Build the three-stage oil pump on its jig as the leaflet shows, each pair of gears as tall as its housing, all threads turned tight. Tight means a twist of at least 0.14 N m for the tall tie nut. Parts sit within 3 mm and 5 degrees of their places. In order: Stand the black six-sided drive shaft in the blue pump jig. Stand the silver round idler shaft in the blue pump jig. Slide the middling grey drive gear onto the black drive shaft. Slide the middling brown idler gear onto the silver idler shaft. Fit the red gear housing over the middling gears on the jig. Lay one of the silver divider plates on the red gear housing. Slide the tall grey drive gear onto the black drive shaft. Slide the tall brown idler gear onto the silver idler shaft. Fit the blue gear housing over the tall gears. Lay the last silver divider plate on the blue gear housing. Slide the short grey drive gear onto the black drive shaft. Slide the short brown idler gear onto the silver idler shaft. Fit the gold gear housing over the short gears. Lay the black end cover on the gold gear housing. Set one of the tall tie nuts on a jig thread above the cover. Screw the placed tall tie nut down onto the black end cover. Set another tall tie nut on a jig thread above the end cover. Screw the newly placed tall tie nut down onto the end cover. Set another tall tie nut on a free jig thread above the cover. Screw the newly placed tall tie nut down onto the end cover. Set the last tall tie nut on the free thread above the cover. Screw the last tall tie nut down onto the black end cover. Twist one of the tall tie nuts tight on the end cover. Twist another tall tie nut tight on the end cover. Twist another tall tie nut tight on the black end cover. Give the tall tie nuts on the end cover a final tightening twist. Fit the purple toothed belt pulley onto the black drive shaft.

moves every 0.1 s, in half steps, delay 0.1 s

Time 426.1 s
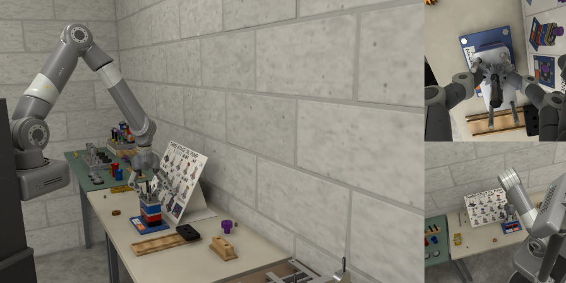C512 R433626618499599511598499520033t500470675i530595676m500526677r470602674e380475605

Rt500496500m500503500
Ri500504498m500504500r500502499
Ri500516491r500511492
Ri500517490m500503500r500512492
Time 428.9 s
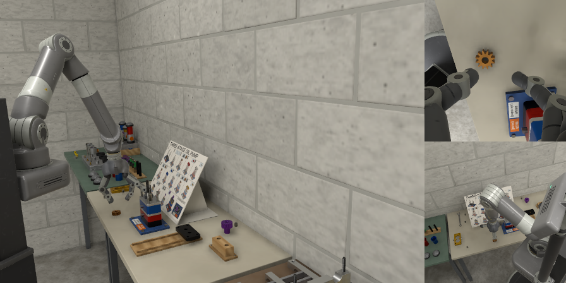C512 R395641642503600501596497529048t500463675i530623659m500535678r470625657e355482622

hold
R500500500
hold
hold
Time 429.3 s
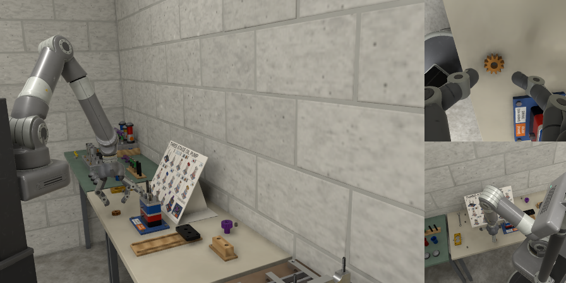C512 R392642642503600501595497530048t500463675i530623659m500535678r470625657e354483624

hold
R502514500e503512512
R500530500e515522519
R500538500
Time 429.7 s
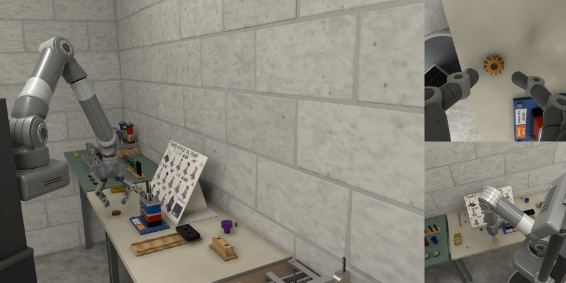C512 R392644642503600501595497530048t500463675i530623659m500535678r470625657e354484625

R501536498
R500530498
R500526500
R500514502
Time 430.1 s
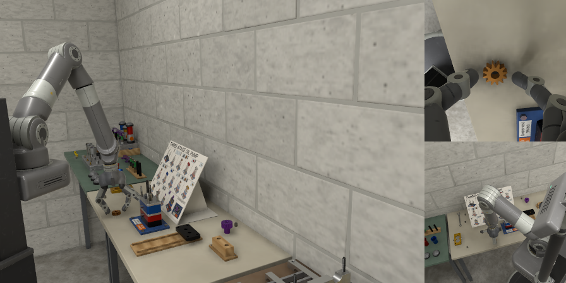C512 R392652642503600501595497530048t500463675i530623659m500535678r470625657e360489629

hold
R500500500500500500500
Rt500503501i500502498m500497501
Rt500511501m500489501
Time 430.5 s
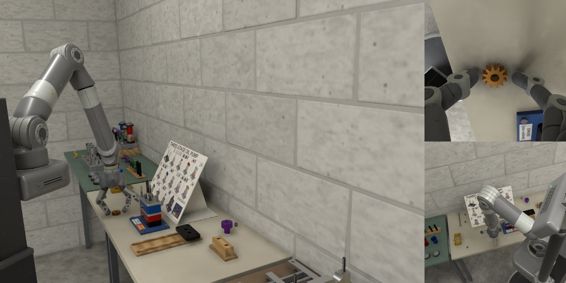C512 R392654642502600501595497530048t500464675i530623659m500535678r470625657e362491629

Rm500488500
R500502500t500508500m500493500
Rt500504499i500502498m500495498r500498501
Rt500507497i500499501m500489496r500494505
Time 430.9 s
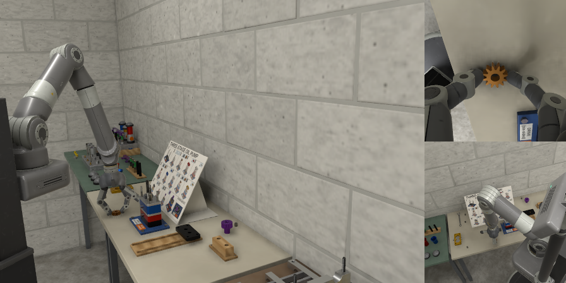C512 R392653642502600501595498530034t500470677i530622660m500527679r470625657e361491629

Rt500510496i500494505m500484494r500493506
Ri500492506m500486495r500492506
Rt500510497i500491507m500485495r500492506
Ri500492505r500492506
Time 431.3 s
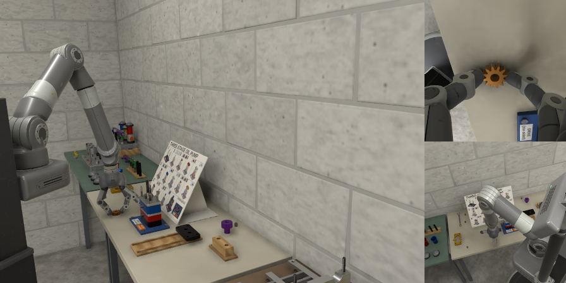C512 R392654642502600501595498530031t500471675i530615665m500526678r470616664e361491629

Ri500493505r500492505
R500496500i500495503r500492505
R502470500i500494503r500492505
R500440500i500497502r500492505
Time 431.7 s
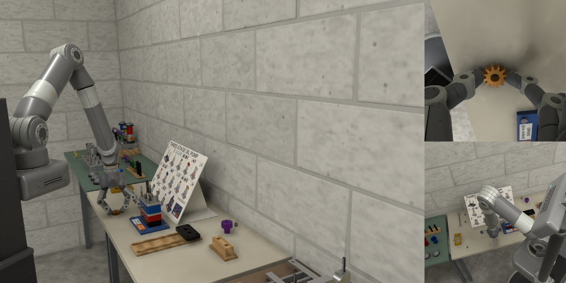C512 R392653642502600501595498530031t500471676i530607671m500526678r470606670e361490629

R500418498i500495502r500492504
R505408495
R518406488500498500500r500496502
R527412477498496500500i500495502r500497501
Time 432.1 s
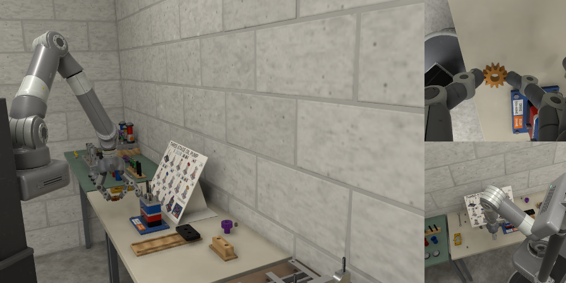C512 R393634642503600502595497531031t500471675i530600674m500525678r470598675e350480620

R541420464498496500500i500494503r500497501
R553428457498494500500
R562432450498494500500
R565434446498494500500
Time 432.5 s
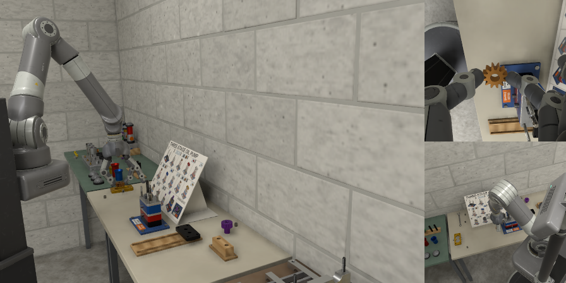C512 R403616633502600501594498534031t500471675i530595676m500525678r470594676e349469606

R565436446498492500500e513474450
R565442446498492499500
R567462443498494499500
R571482442498494500500
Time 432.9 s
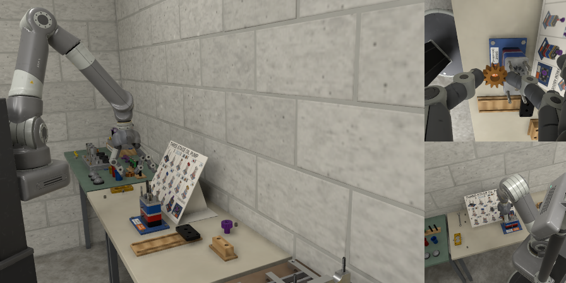C512 R417603621502600501592497539031t500471675i530594677m500525678r470594676e353462594

R569508445498492500500
R564532448500492500500
R548546460
R532548472500498498500
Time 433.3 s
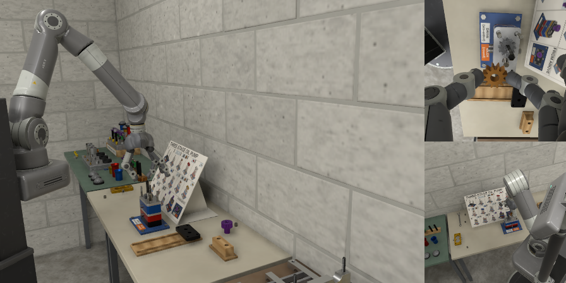C512 R431607609501600501590498544031t500471675i530594677m500525678r470594676e363464594

R515530486
R503508497
hold
hold
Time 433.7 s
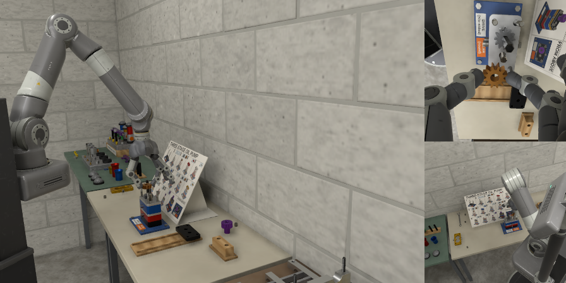C512 R435612606502600501589498545031t500471675i530594677m500525678r470594676e370467598

R507508513
R513516522500498500500
R511524520
R508528515
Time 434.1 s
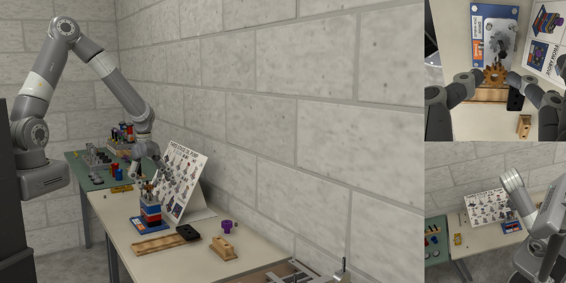C512 R436615610502600501589498546031t500471675i530594677m500525678r470594676e371469601

R504524507
R502518500
R500514500
R498512500
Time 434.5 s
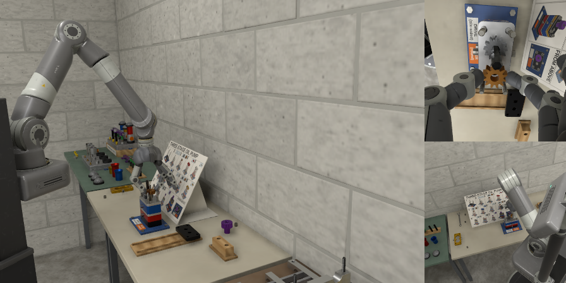C512 R437620611502600501589498546031t500471675i530594677m500525678r470594676e375472605

R500506500
hold
hold
hold
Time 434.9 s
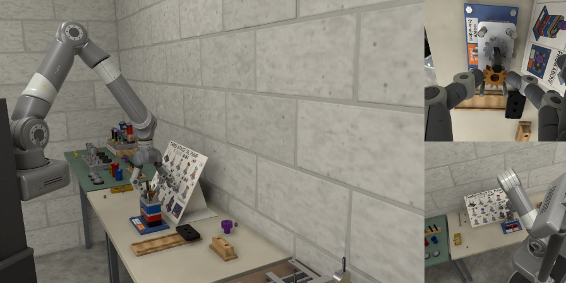C512 R437621611502600501589498546031t500471675i530594677m500525678r470594676e376473605

R500504500
R500510500
R500514500
R500516500
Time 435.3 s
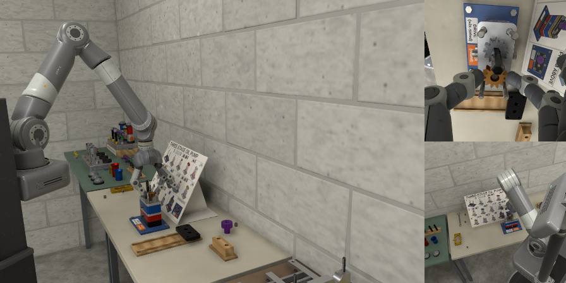C512 R437623611502600501589498546031t500471675i530594677m500525678r470594676e377474606

R500518500e508512515
R500516500e507512513
R500510500
hold
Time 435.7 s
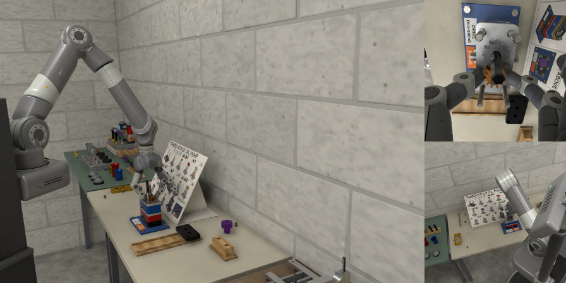C512 R437626611502600501589498546031t500471675i530594677m500525678r470594676e379476608

hold
hold
Rt500508498m500489497
Rt500503499m500496499
Rt500499500m500501500
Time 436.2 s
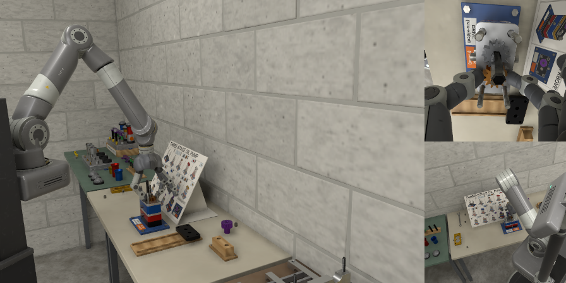C512 R437627611502600501589498546031t500471676i530594677m500526678r470594676e379476608

Rt500498500m500502500
Rt500496500m500503500
Rt500496500m500504500
Rt500496500i500515492m500504500r500514493
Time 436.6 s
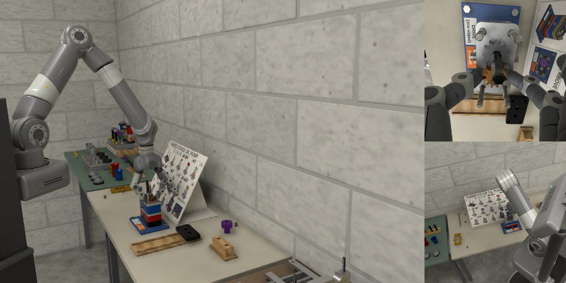C512 R437626611502600501589498546037t500468676i530594677m500529678r470594676e379476608

Ri500517491m500503500r500517491
Ri500517490m500502500r500520488
Ri500516489r500517488
Ri500513490r500513490
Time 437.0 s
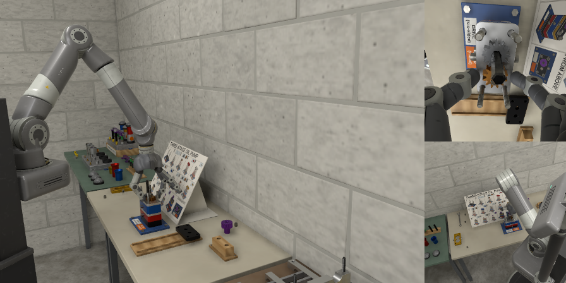C512 R437626611502600501589498546044t500465676i530610668m500532678r470611668e379476608

Ri500509492
Ri500504496r500504497
Ri500505496
Ri500505496r500501499
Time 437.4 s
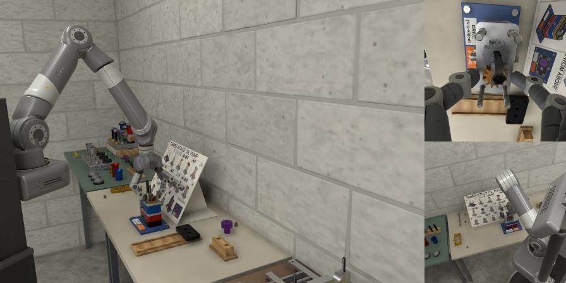C512 R437626611502600501589498546044t500465676i530620661m500533678r470624657e379476608

R500496500t500496500i500504496m500504500
R499476502t500487500i500501499m500513500
R497454505t500496500i500502498m500504500r500503497
R490446519t500491500m500508500
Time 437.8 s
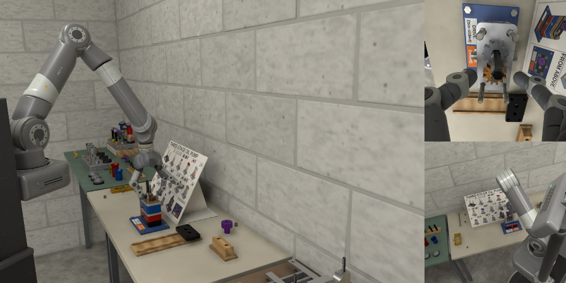C512 R437623611502600501589498546058t500459676i530622659m500540678r470622660e378475607

R482452535t500486500m500513500
R472468556t500478500m500522500
R464482574498502500500t500476500m500526500
R458492584t500478500m500521500
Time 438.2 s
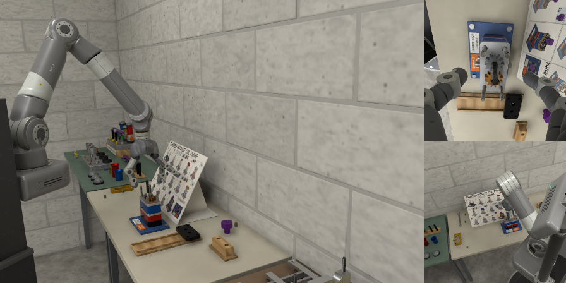C512 R433614619502600501589497545082t500447676i530623659m500552679r470622659e368470605

R453498589t500484500
R454500591500502502500m500505499
R454500593
R454500591t500499500e461522534
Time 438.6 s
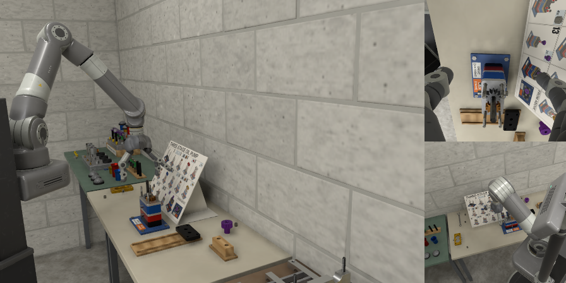C512 R422613641502600500590499544125t500425676i530623658m500573678r470622659e359473611

R454500591
R452500591500502500500
R454500591
R456498591502502501500
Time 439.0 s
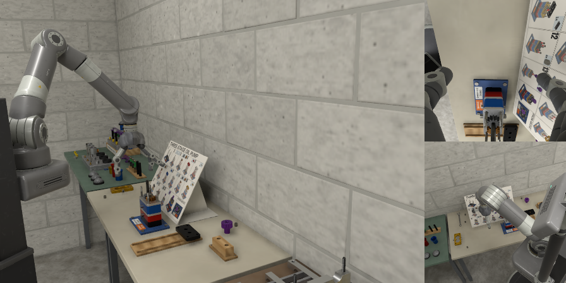C512 R411613661501600500590499543125t500425676i530623658m500573678r470622659e350478619

R454500591
R455508587
R455516587500500500500
R457526586e477550542
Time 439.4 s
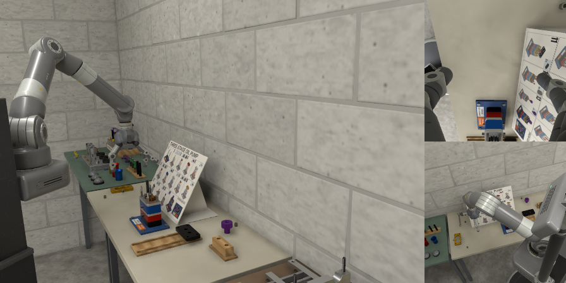C512 R401614681501600500591499542126t500425676i530623658m500573678r470622659e344485625

R458534584502502501500e479556542
R460542581502502501500e485560541
R460546581
R460548581
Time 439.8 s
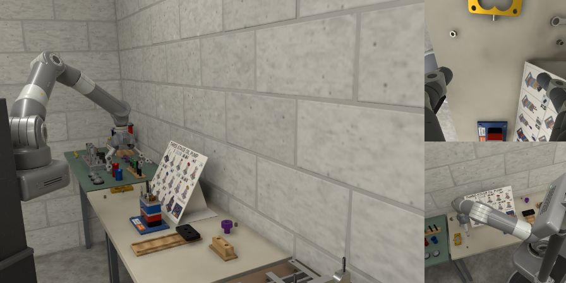C512 R391622700500600499591500541126t500425676i530623658m500573678r470622659e339498635

R461548579502502500500
R464550572
R468554565
R476558549502500501500
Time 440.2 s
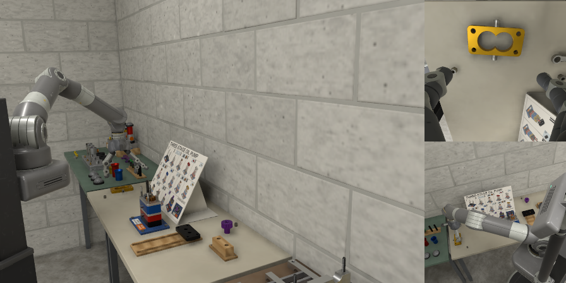C512 R382633717501600499592500540126t500425676i530623658m500573678r470622659e338513643

R487554532
R495532515
hold
hold
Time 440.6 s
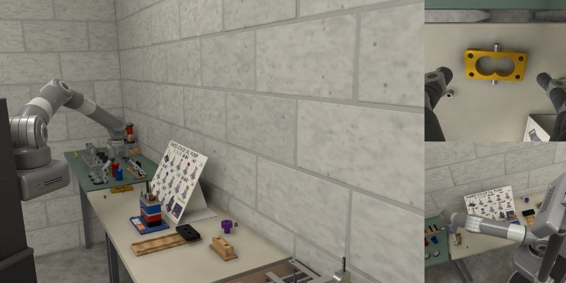C512 R379643724500600499592500540126t500425676i530623658m500573678r470622659e339525648

R501500498
R502504500
R502516500500502500500
R503528497
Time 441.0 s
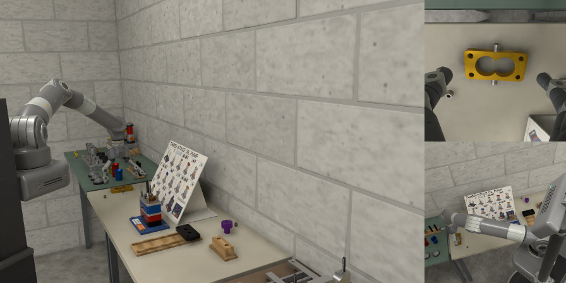C512 R380643723500600500592500540126t500425676i530623658m500573678r470622659e339525648

R503536497
R501538498
R501534498
R500526500
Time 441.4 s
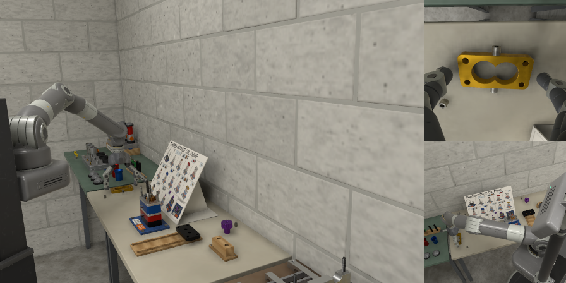C512 R380651723500600500592500539126t500425676i530623658m500573678r470622659e340530649

R500514500
hold
hold
Rt500509499i500502498m500491500r500502498
Rt500512499m500487500
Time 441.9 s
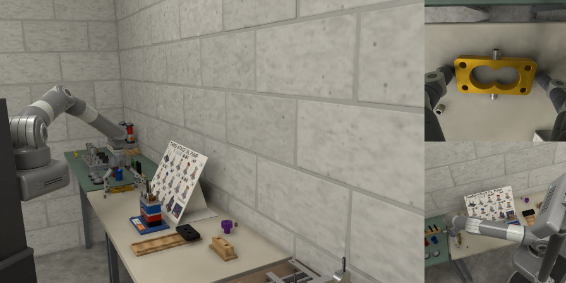C512 R380654723500600500592500539126t500425676i530623658m500573678r470622659e341532649

Rm500488500
Rt500499500i500502498m500498500r500503497
Rt500503501i500500499m500485501r500502498
Rt500514502i500497502m500470500r500498501
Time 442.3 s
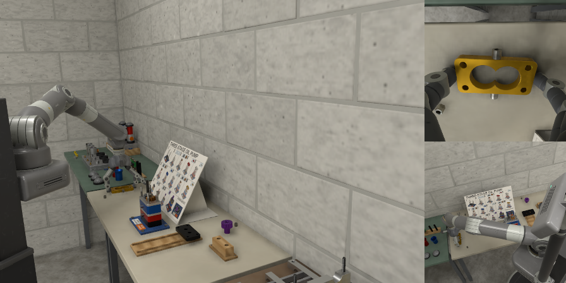C512 R380654723500600500592500539111t500432676i530622659m500566677r470621660e341532649

Rt500524501i500494505m500460497r500495504
Ri500494505m500463497r500493505
R500502498t500528499i500495504m500461495r500495504
Ri500496503m500462495r500497502
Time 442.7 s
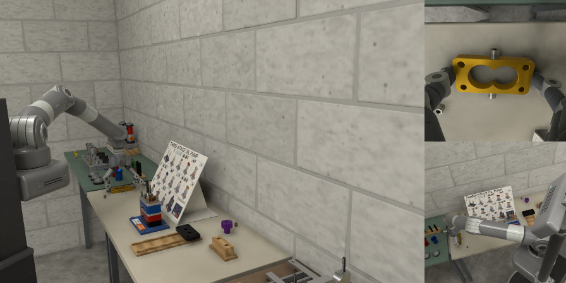C512 R380654723500600500592500539108t500431676i530614666m500561678r470612667e341532649

Rt500525500i500496503m500463496
Rt500523500m500464496r500499500
Rm500465497r500501499
R501488498t500521500m500467497
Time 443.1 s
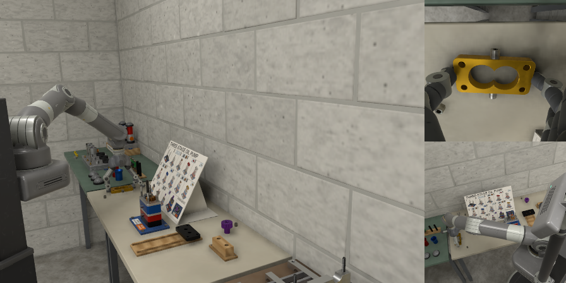C512 R380654723500600500592500539107t500432676i530609670m500562678r470605672e340531649

R503462493500504500500t500520500m500468497
R506438480500508500500
R511430458500514500500t500520501i500499500m500469498e477436481
R515436441500522500500e476430475
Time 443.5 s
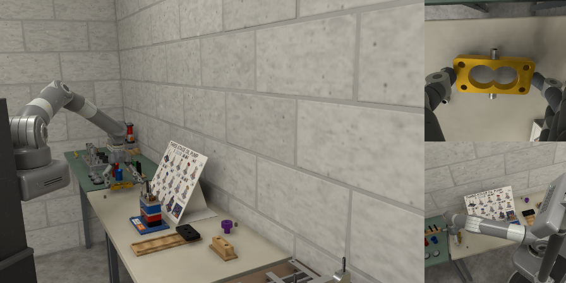C512 R381646721500600500593500537108t500431676i530609670m500562678r470603673e339525648

R519444424500528500500t500519501i500499500m500470498e481426470
R525448412498530500500i500495503m500471498
R526450408498532500500i500493504
R524452408498534500500
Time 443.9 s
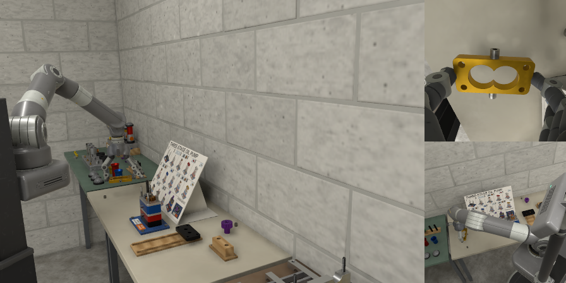C512 R385634704500600501598500517108t500431676i530606671m500562678r470603673e334508641

R524452408498534500500
R523452406498534500500i500497501
R525452406498532500500
R526452408498532499500t500521501i500497501m500469498
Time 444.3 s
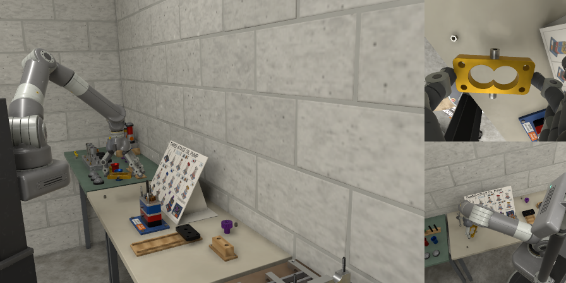C512 R390623684500600501600500491108t500431676i530600674m500562678r470603673e332493631

R526452408498534499500t500526500i500497501m500462496e488456458
R526452408498534500500t500528500i500497501m500460495e490458457
R524452408498532500500
R530456409498532500500
